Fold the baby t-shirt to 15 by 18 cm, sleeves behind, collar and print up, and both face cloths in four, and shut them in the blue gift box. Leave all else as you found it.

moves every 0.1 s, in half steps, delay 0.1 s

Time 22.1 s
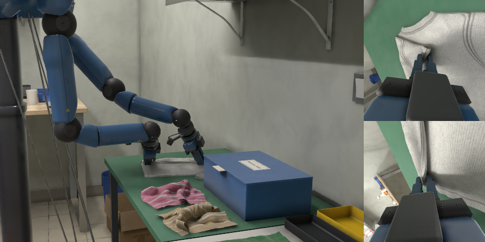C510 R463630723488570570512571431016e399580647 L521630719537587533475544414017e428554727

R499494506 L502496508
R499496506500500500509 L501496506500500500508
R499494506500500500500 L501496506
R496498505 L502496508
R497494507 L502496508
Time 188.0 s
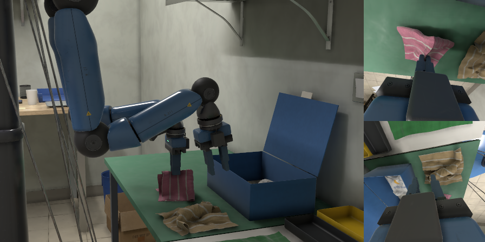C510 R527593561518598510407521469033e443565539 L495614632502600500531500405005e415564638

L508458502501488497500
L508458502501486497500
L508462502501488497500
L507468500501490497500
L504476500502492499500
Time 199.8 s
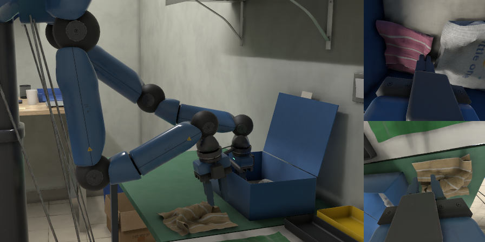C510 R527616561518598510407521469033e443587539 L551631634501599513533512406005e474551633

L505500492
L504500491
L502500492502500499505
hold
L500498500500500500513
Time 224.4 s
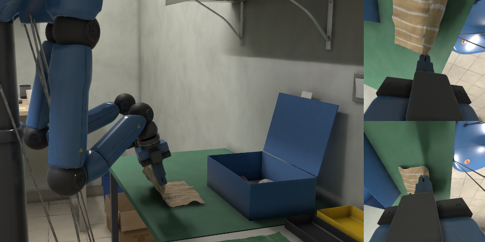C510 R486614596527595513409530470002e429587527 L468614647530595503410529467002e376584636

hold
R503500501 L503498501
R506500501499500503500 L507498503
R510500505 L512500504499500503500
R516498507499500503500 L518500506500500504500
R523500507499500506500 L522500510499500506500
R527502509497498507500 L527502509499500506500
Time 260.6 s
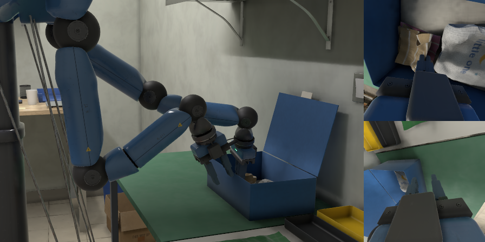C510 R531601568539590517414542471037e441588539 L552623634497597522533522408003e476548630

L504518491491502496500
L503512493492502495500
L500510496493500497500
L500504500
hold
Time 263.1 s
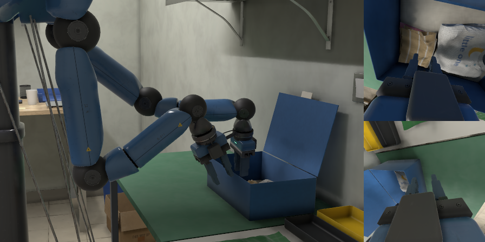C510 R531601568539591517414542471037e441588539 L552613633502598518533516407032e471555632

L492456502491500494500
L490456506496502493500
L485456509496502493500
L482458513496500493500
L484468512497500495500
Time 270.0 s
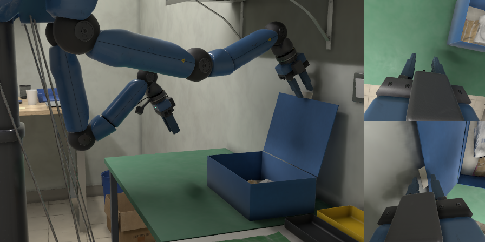C510 R605547635550585517420553473034e511518584 L494588677543589514532500405043e412587645

R511518503
R506510501
R493502497
R482496494500500500497
R480494494
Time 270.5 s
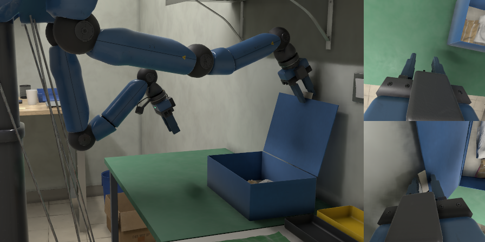C510 R606551635550585517420553473034e510520584 L494588677543589514532500405043e412587645

R481494493500500500495
R481494493
R480494494
R477496493500500500497
R476494491500500500494
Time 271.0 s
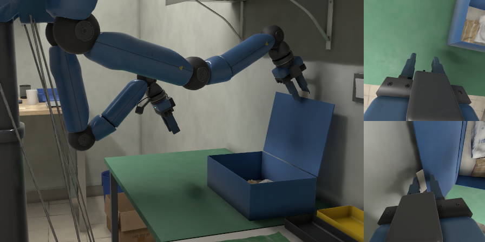C510 R601549634550585517420553473026e508528583 L494588677543589514532500405043e412587645

R476494491
R476496491500500500497
R476496491
R474496492
R474498492
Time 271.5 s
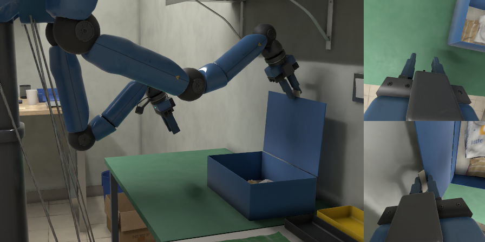C510 R594548631550585518420553473020e505536582 L494588677543589514532500405043e412587645

R473500491
R473500491501500497500
R476500491501500494500
R478502490
R479500492501500497500
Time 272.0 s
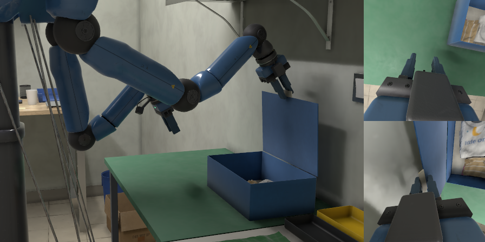C510 R587548629552583518421556473020e500544581 L494588677543589514532500405043e412587645

R480500494501500494500
R481502493
R485502495501500497500
R489502497
hold
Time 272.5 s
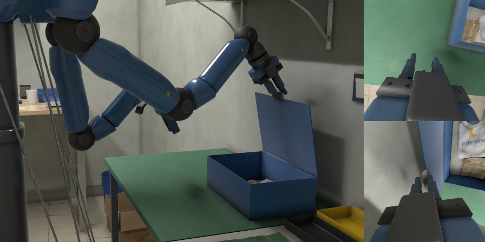C510 R582548627555581519423558474020e497549580 L494588677543589514532500405043e412587645

hold
hold
R497500499
R496500498
R493500497501500497500
R491500496
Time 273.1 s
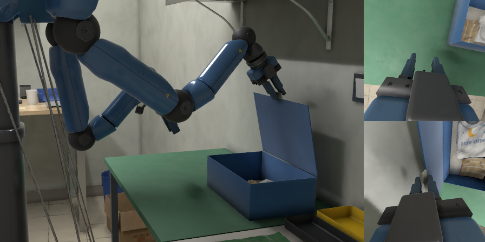C510 R581548627555581519423559474020e496550580 L494588677543589514532500405043e412587645

R486502497501500497500
R485502495
R480506494502500496500
R476508491502500496500
R472508489501500494500
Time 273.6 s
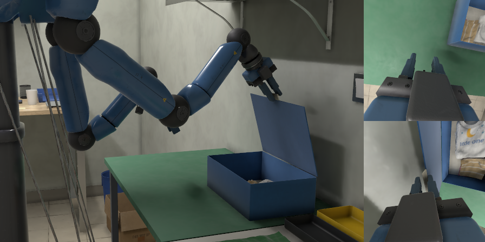C510 R577549626558579520425561474020e492555578 L494588677543589514532500405043e412587645

R468510487501500494500
R464512487501500494500
R464514487503500493500
R464518487503500493500
R464520487501500494500
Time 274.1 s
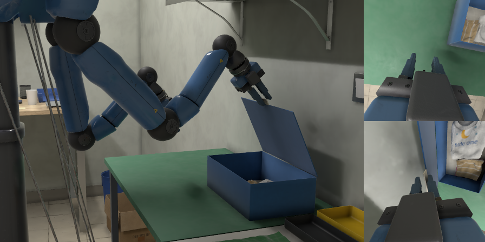C510 R567553622562575522429566476020e484565574 L494588677543589514532500405043e412587645

R465520489502500492500
R465522489502500492500
R465524489503500493500
R468526489503502493500
R468528489501500494500
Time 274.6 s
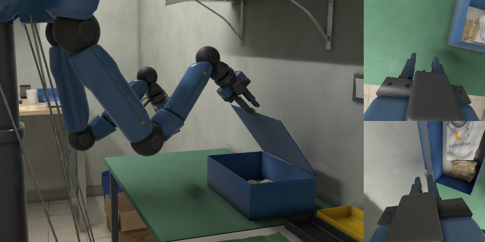C510 R558559619568570524434571477020e472574568 L494588677543589514532500405043e412587645

R468530489501500494500
R470530490502500492500
R473530491502500492500
R473532491503500493500
R473536491503500493500
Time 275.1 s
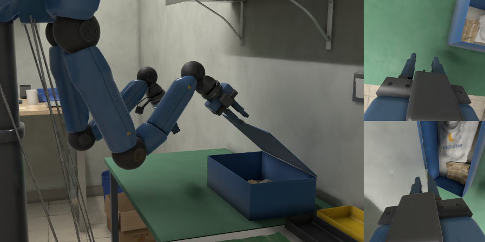C510 R549568616572565525439576479020e460581560 L493588677543589514532500405043e412587645

R473536491503500493500
R476536491503500493500
R476538491502500492500
R477538493502500492500
R480540494503500493500
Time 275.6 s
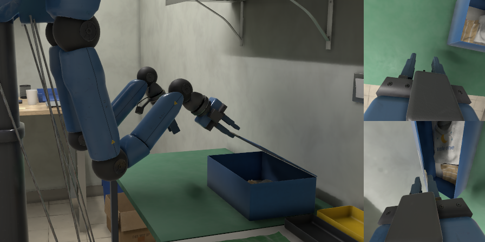C510 R542578614576559526444581481020e448586550 L494588677543589514532500405043e412587645

R481540493503500493500
R482540494503500493500
R484542493503500493500
R485542495500500493500
R488542496500500493500
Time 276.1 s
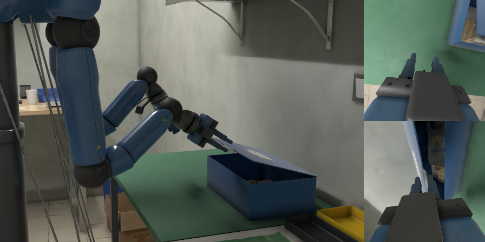C510 R537590612580553528449585483020e439588541 L494588677543589514532500405043e412587645

R492540498503500493500
R493536497503500493500
R494532499501500494500
R494530499502500496500
R497524499502500496500
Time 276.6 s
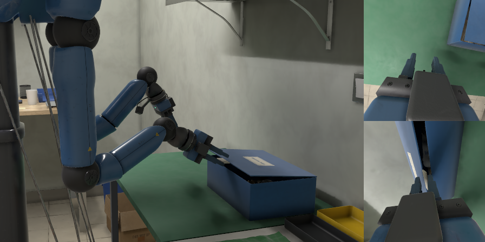C510 R535600611583548528455588485020e434588536 L494588677543589514532500405043e412587645

R499520498
R499516498501500497500
R499512498
R500508500
R500506500500500500503
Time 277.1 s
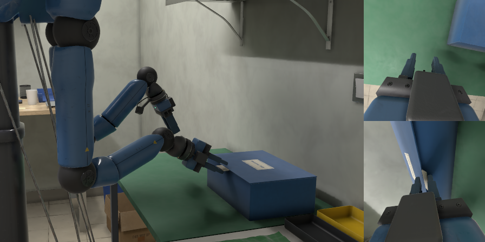C510 R535605611584546529457589485020e433588535 L494588677543589514532500405043e412587645

R500506500
R500508500
R500506500
hold
hold
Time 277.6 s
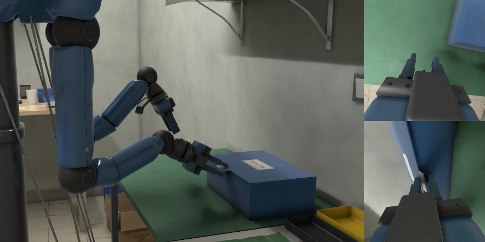C510 R535607611584546529457589485023e433588535 L494588677543589514532500405043e412587645

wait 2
R492496498499500498503
R483494496499500498514
R471488492
R466482486501500502520
R477480479498500508500
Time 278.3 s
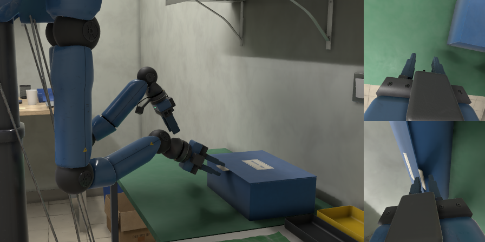C510 R530605610584546529457589485025e430587531 L494588677543589514532500405043e412587645

R490480473495500515516
R496480470493500519500
R496480467494500520505
R497478464494500520500
R495478458493500519506
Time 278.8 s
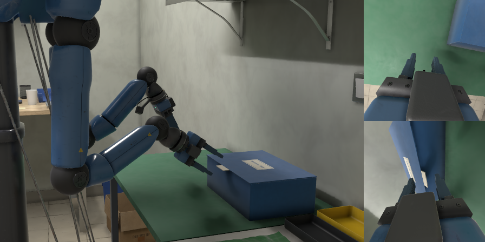C510 R528599602576559526444580481053e430587532 L494588677543589514532500405043e412587645

R495478454493500519500
R496476451494500520505
R494476448492500521500
R494476445492502521504
R496476444493502519500
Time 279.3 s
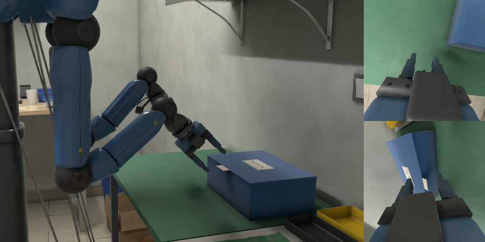C510 R526593588563574522430567476068e432588535 L493588677543589514532500405043e412587644

R496478448495500515500
R496484463496500512500
R497490476
R500494488
R500498496498500501500
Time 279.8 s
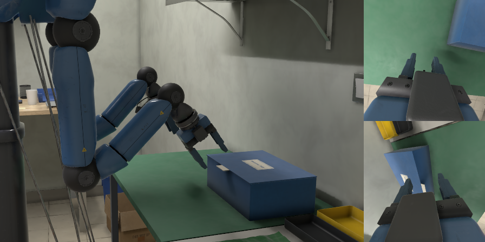C510 R525588577555581519423558474068e435588537 L494588677543589514532500405043e412587644

R500500500
hold
hold
hold
hold
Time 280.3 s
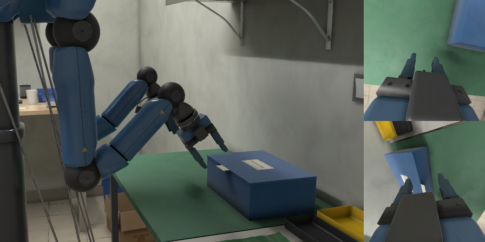C510 R525588577554582519423557473068e436588538 L494588677543589514532500405043e412587645

hold
hold
hold
hold
hold
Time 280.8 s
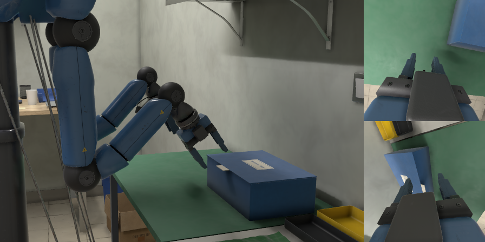C510 R525588577554582519423557473068e436588538 L494588677543589514532500405043e412587645

done
